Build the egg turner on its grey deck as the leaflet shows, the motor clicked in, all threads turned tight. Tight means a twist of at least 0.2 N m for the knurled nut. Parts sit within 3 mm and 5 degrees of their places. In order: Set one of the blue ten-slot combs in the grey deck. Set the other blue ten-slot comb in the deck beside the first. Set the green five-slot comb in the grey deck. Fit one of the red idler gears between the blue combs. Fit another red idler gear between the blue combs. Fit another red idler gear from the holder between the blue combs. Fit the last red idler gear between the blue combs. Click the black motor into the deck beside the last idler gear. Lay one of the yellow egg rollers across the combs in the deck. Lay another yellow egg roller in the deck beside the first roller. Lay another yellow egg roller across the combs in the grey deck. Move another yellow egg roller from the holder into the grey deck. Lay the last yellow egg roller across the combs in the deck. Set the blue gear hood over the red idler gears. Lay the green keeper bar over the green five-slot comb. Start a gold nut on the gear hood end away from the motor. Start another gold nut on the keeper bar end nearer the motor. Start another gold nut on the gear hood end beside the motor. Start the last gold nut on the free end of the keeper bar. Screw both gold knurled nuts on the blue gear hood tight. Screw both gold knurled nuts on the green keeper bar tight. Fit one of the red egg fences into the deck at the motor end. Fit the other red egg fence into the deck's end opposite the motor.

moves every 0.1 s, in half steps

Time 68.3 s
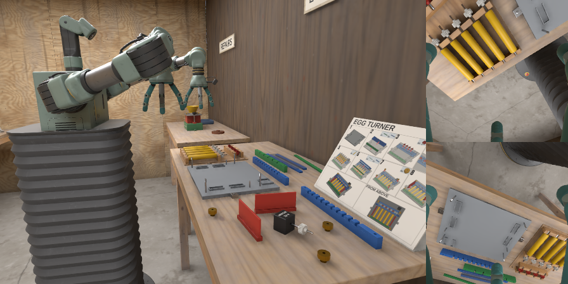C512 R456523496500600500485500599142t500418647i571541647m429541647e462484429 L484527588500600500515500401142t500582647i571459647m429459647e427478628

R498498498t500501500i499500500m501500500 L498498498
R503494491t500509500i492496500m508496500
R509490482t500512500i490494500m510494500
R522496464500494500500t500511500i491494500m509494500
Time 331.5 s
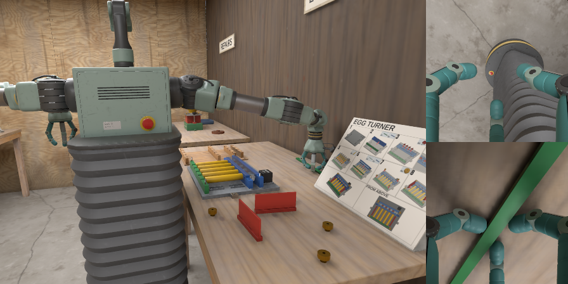C512 R617602544500600500401500488024t500481633i518510633m482510633e571528492 L338560530500600500542500591054t500535647i531482647m469482647e287509482

Rt500504497i493496496m507496496
Rt500512489i483489484m517489484
Rt500521481i474484470m526484470
Rt500524480i476483472m524483472
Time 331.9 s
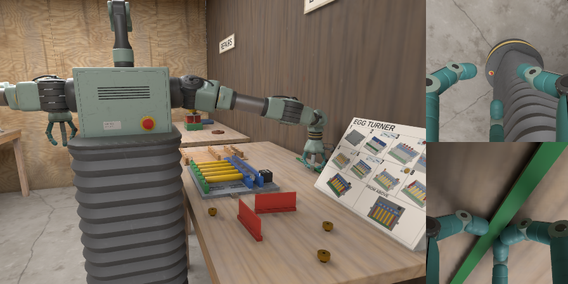C512 R617602544500600500401500488011t500481631i507509626m493509626e571529492 L338560530500600500542500591054t500535647i531482647m469482647e287509482

Rt500527479i479483477m522483476
hold
hold
Ri479482475m521482474
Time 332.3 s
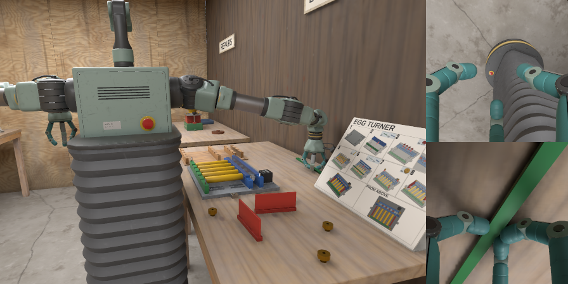C512 R617602544500600500401500488011t500482632i506510628m494509628e571528492 L338560530500600500542500591054t500535647i531482647m469482647e287509482

Rt500524480i481483477m519483476
Rt500521483i484485482m516485481
R500494498t500518486i487487486m513487485
R500484498t500517487i489488488m512487487
R494470501t500516488i490488489m511488488
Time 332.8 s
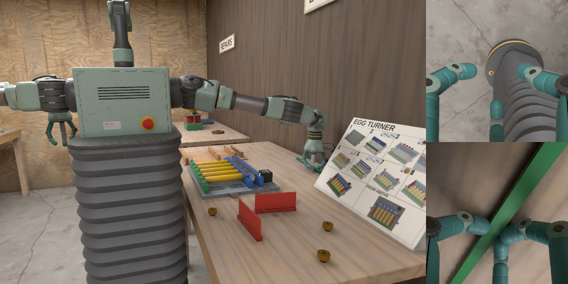C512 R617602544500600500401500488011t500482632i506509628m494509629e571528492 L338560530500600500542500591054t500535647i531482647m469482647e287509482

R483460505
R457456512t500516489m510489489
R429456521500498500500i491489490e503490469
R401460528500492500500e500498465
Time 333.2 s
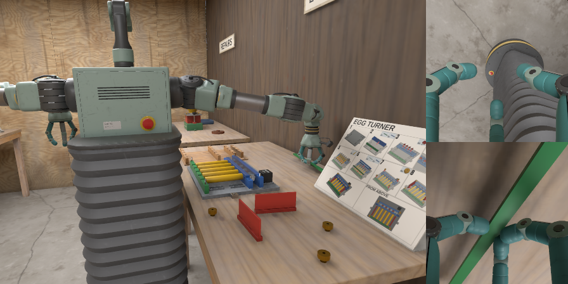C512 R611595546500600500401500488011t500482632i506509628m494509629e572526488 L338560530500600500542500591054t500535647i531482647m469482647e287509482

R382464533500486500500e499502472
R370468536500480500500i490488489m511488488
R366472536500478502500t500517488i489488488m511488487
R364474535500476502500m512488487
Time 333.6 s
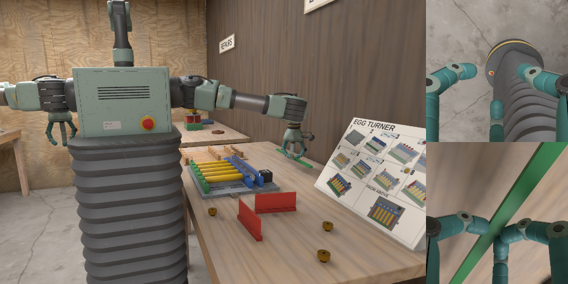C512 R592590552501600500402501479011t500482632i506509628m494509629e572525485 L338560530500600500542500591054t500535647i531482647m469482647e287509482

R362476533500476502500e502494512
R361478531500476502500t500518487i489488487e502496520
R361478531500476502500e501498530
R363478529500476502500e501494540
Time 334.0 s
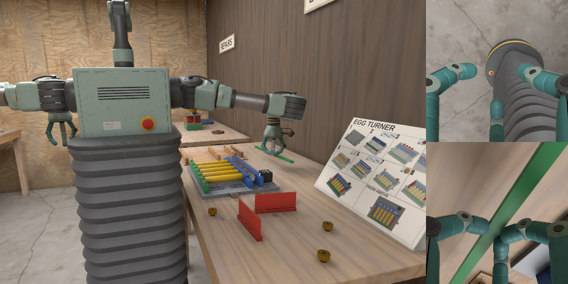C512 R569587558501600500406501466011t500482632i506509628m494509629e572524487 L338560530500600500542500591054t500535647i531482647m469482647e287509482

R363480527500476502500e500490555
R362480525500476500500
R360480523500476500500
R360480521500476502500
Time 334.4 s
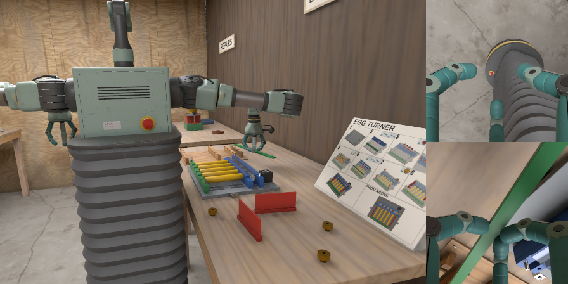C512 R550584562501600500411501455011t500482632i506509628m494509629e572522497 L338560530500600500542500591054t500535647i531482647m469482647e287509482

R359482517500476502500e491444597
R360482513500476502500
R360482511500476502500
R359482509500476502500
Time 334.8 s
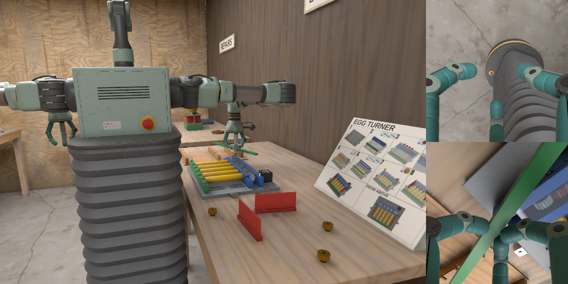C512 R527581565501600500418501443011t500482632i506509628m494509629e570513513 L338560530500600500542500591054t500535647i531482647m469482647e287509482

R357482507500476502500
R361484505500476502500
R367484504500478502500
R394488499498482502500
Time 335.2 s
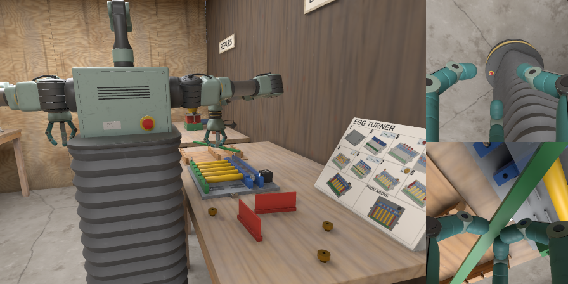C512 R502578567501600501427501432011t500482632i506509628m494509629e562504534 L338560530500600500542500591054t500535647i531482647m469482647e287509482

R435492498
R471496497
hold
R500498498
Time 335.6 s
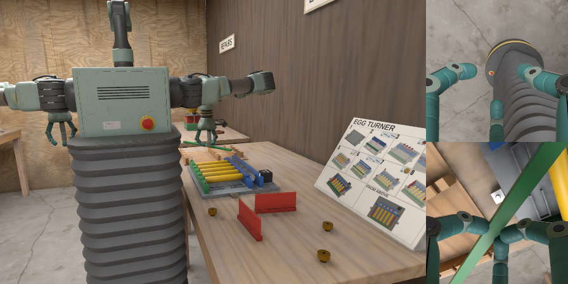C512 R493578567500600500430500428011t500482632i506509628m494509629e557502542 L338560530500600500542500591054t500535647i531482647m469482647e287509482

hold
B500500499
B498504491
B496510476
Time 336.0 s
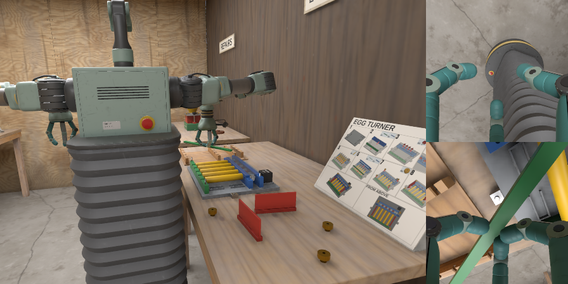C512 R494578566500600500429499430011t500482632i506509628m494509629e557502541 L338560531500600500543500590054t500535647i531482647m469482647e287509483

B493517459
B491523445
B489527435
B489529429
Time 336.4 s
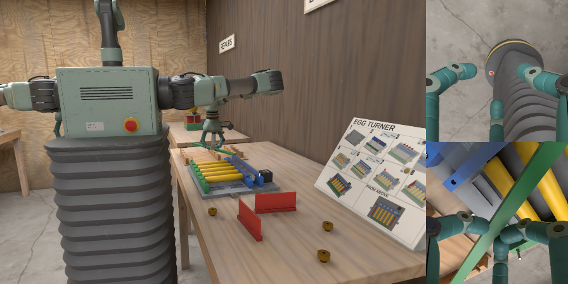C512 R501577548500600500418500442011t500482632i506509628m494509629e559502516 L341559539500600500557500582054t500535647i531482647m469482647e283509498

B489529429
B490528435
B491523445
B494517458
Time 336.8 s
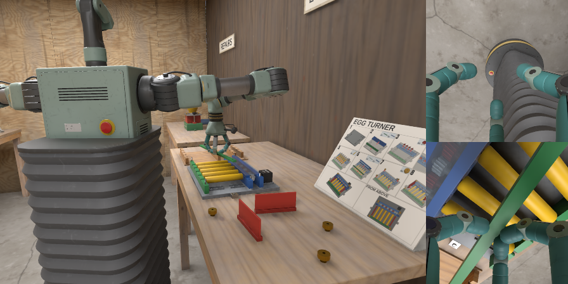C512 R504577528500600500409500458011t500482632i506509628m494509629e556502485 L345560548500600500571500570054t500535647i531482647m469482647e282509519

B496510474
B498504488
B499499487
B498498472
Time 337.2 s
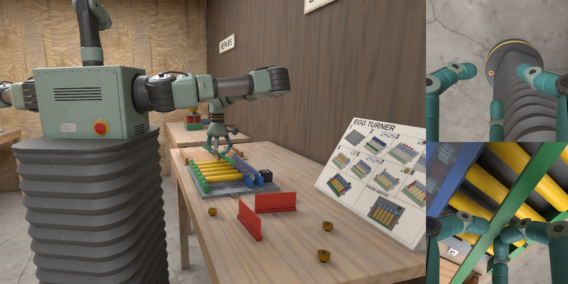C512 R507577523500600500407500462011t500482632i506509628m494509629e554502476 L349560551500600500575500567054t500535647i531482647m469482647e283509526

B496497454
B495497441
B494497433
B494497429
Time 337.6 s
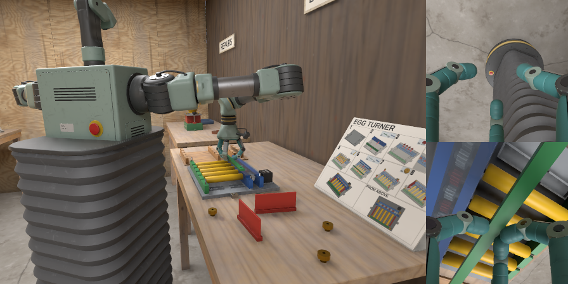C512 R518578502500600500402500479011t500482632i506509628m494509629e557502450 L368560557500600500585500553054t500535647i531482647m469482647e297509543

B494497430
B495497436
B496497446
B497498460
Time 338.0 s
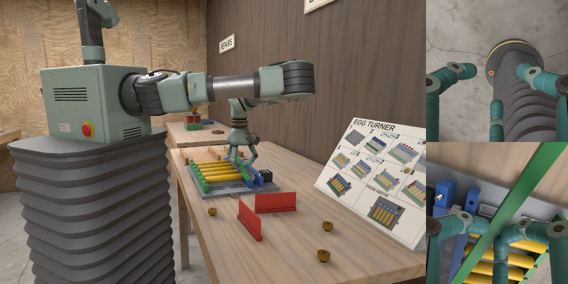C512 R526578481500600500400500496011t500482632i506509628m494509629e554502421 L387559561500600500593500537054t500535647i531482647m469482647e316509560

B498499476
hold
hold
hold
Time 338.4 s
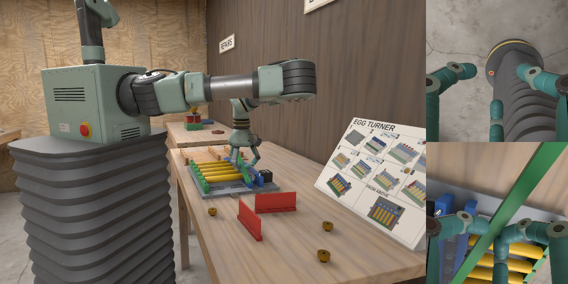C512 R526578477500600500400500499011t500482632i506509628m494509629e553502414 L390560562500600500594500535054t500535647i531482647m469482647e321509563

hold
hold
R477496518500494500500
R455492543500488500500
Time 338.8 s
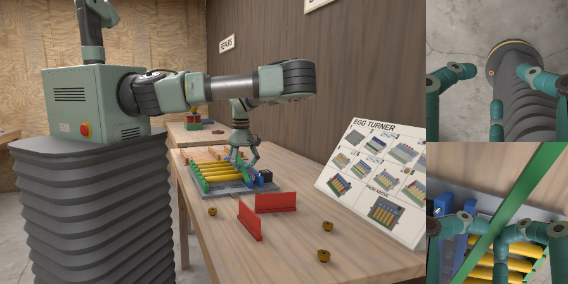C512 R525577479500600500400500498011t500482632i506509628m494509629e553502415 L390559561500600500594500535054t500535647i531482647m469482647e320509563

R429490568500482500500
R413488581500480500500
R403488584500478500500e492478656
R400488585500478500500e482480658
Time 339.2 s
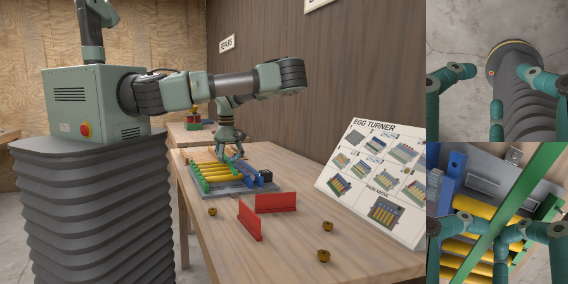C512 R512576492500600500401500486011t500482632i506509628m494509629e554499435 L390560562500600500594500535054t500535647i531482647m469482647e320509563

R395492582502478500500e475484653
R392496578502480502500e460494651
R390502569502486502500
R392514556500492502500
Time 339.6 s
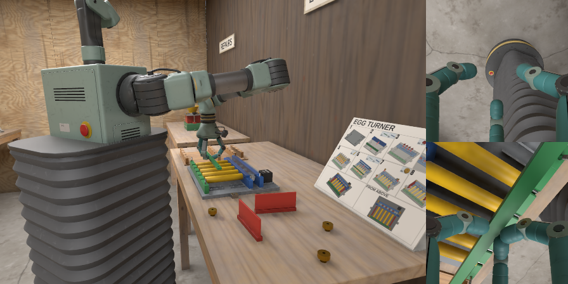C512 R495576504500600500403500476011t500482632i506509628m494509629e549497460 L390560562500600500594500535054t500535647i531482647m469482647e320509563

R410530532
R433542512
R463534499
R483520495
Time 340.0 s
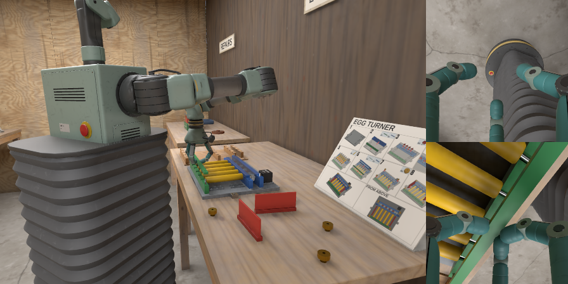C512 R484581507500600500403500476011t500482632i506509628m494509629e543502475 L390560562500600500594500535054t500535647i531482647m469482647e320509563

R495506495
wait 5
R502498498
hold
R502500498
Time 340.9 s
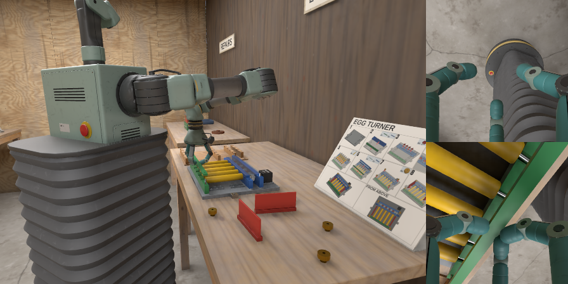C512 R484582507499600500403499476011t500482632i506509628m494509629e543503475 L390560562500600500594500535054t500535647i531482647m469482647e320509563

hold
hold
R501506496502500498500
R501510496
R501514496
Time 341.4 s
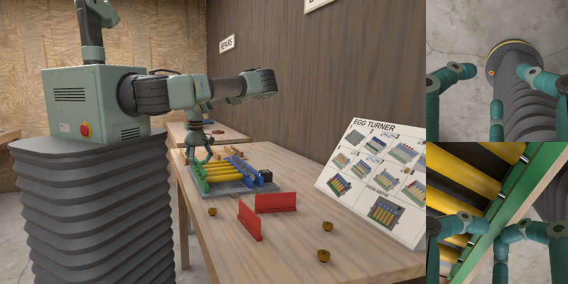C512 R484583507500600500403500476011t500482632i506509628m494509629e543503475 L390560562500600500594500535054t500535647i531482647m469482647e320509563

R502512498502498500500
hold
hold
hold
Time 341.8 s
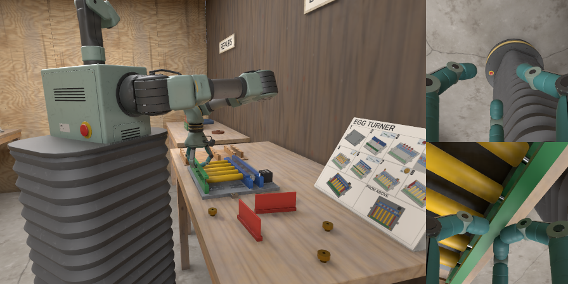C512 R485584507500600501403500475011t500482632i506509628m494509629e543505475 L390560561500600500594500535054t500535647i531482647m469482647e320509563

hold
R500498500500502500500
R498498500
R498500500
R498504500
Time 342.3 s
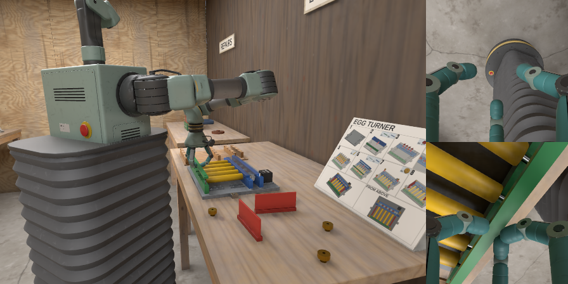C512 R484584507500600501403500476011t500482632i506509628m494509629e543505475 L390560562500600500594500535054t500535647i531482647m469482647e320509563

R500506498
R500510498
R500510498
R500508498
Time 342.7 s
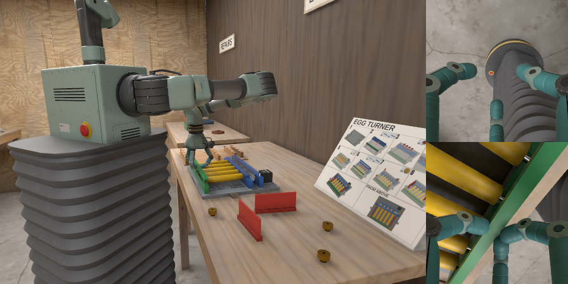C512 R484586507500600501403500476011t500482632i506509628m494509629e543506475 L390560561500600500594500535054t500535647i531482647m469482647e320509563

R500506498
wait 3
R500498498
hold
R500504498
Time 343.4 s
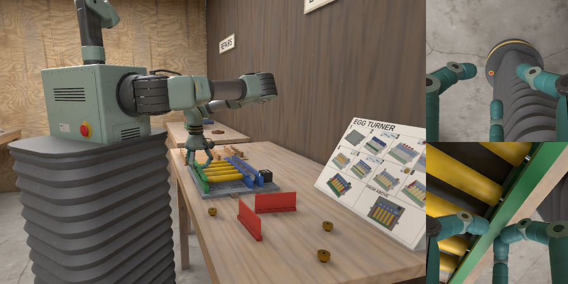C512 R484587507500600501403500476011t500482632i506509628m494509629e543507475 L390560562500600500594500535054t500535647i531482647m469482647e320509563

R500516498
R500522498
R500520498
R500512498502500500500
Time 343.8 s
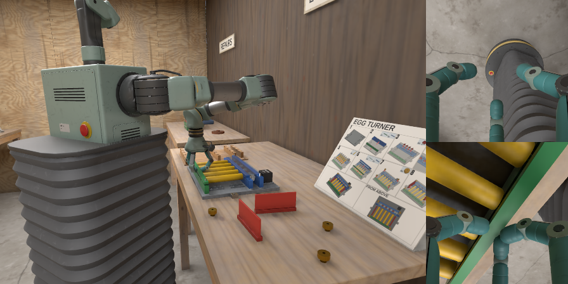C512 R484590507500600501403500476011t500482632i506509628m494509629e543509476 L390560562500600500594500535054t500535647i531482647m469482647e320509563

R500506498
hold
hold
hold
Rt500509494i494493494m506493494
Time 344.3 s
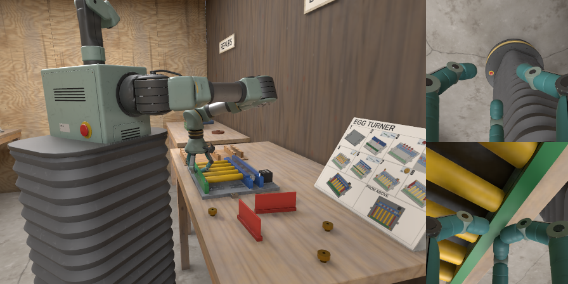C512 R484591507500600501403501476011t500482632i506509628m494509629e543509476 L390560562500600500594500535054t500535647i531482647m469482647e320509563

Rt500499500i499500500m501500500
Rt500498500i501501500m499501500
Rt500497500i503501500m497501500
Rt500496500i504502500m496502500
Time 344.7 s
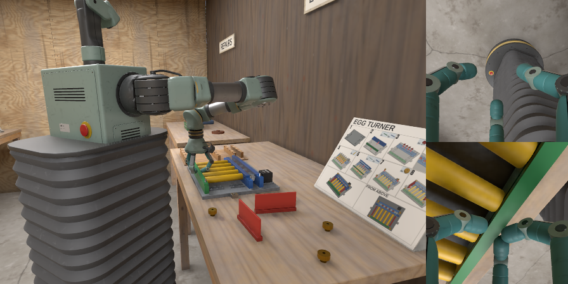C512 R484591507500600501403501476015t500479632i508510628m492510629e543509475 L390560561500600500594500535054t500535647i531482647m469482647e320509563

Rt500493500i509504501m491504501
Rt500496500i511503503m490503503
Ri510501503m490502503
Ri507500503m493500502
